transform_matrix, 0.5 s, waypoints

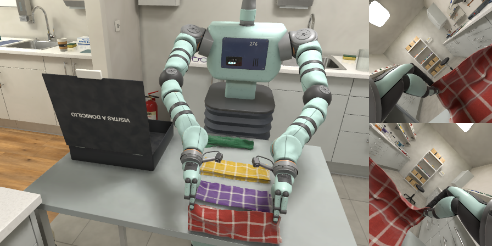R 739 -101 84, 50 7 -86, 86 -1 50, 0, tips 12 35 105, 14 47 106, 6 37 54. L 741 114 85, 50 -7 -86, -87 0 -50, 0, tips 13 -33 105, 14 -45 106, 6 -37 54. Base. Camera 1310 -8 598, -89 -18 -43, -20 98 1
right matrix: -0.031 0.865 0.501 0.739 0.998 -0.005 0.070 -0.101 0.063 0.502 -0.863 0.084; gripper: 0.000; thumb: 0.012 0.035 0.105; index: 0.014 0.047 0.106; middle: 0.006 0.037 0.054
left matrix: -0.040 -0.866 0.499 0.741 -0.997 0.004 -0.073 0.114 0.061 -0.500 -0.864 0.085; gripper: 0.000; thumb: 0.013 -0.033 0.105; index: 0.014 -0.045 0.106; middle: 0.006 -0.037 0.054
base: 0.000 0.000 0.000

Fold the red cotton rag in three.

right matrix: -0.029 0.869 0.494 0.707 0.997 -0.009 0.075 -0.101 0.069 0.494 -0.866 0.061; thumb: 0.013 0.045 0.102; index: 0.015 0.035 0.102
left matrix: -0.040 -0.866 0.499 0.709 -0.997 0.004 -0.074 0.115 0.062 -0.500 -0.864 0.062; thumb: 0.013 -0.042 0.103; index: 0.016 -0.034 0.102; middle: 0.006 -0.037 0.055
